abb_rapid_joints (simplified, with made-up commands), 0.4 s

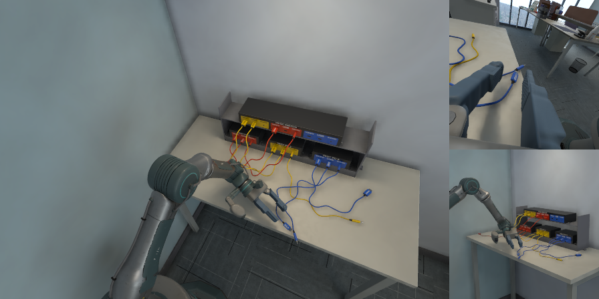R joints 9 49 97 -66 82 -31, 504 -299 53, -40 -85 -33, -90 43 -3, 39. Torso joints 26. Base. Camera 125 -372 945, 54 34 -77, 38 -91 -13
MoveAbsJ [8.6,49.3,96.7,-65.8,82.5,-30.6], v10, fine, tool0;
g_MoveTo 39.0;
Set_torso [26.1];
Set_base [0.0,0.0,0.0];

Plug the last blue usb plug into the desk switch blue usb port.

MoveAbsJ [10.9,50.4,98.4,-69.8,81.2,-14.8], v80, fine, tool0;
g_MoveTo 26.3;
